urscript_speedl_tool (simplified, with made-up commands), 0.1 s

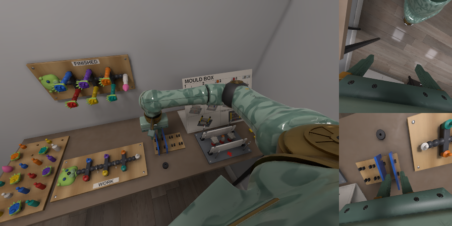R -64 488 347, -1 100 -1, -97 -1 -24, 24. L -463 450 -185, 0 100 2, 47 2 -88, 110. Base. Head -36 44. Camera 581, 0 70 72, 100 0 0

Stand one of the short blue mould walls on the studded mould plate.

right: speedl(in_tool([-0.008, -0.017, 0.072, 0.00, 0.00, 0.00]), a=5)
right: rq_move(199)
left: speedl(in_tool([0.000, 0.000, 0.000, 0.00, 0.00, 0.00]), a=5)
left: rq_move(0)
set_base([0.000, 0.000, 0.00])
set_head([0.00, 0.00])
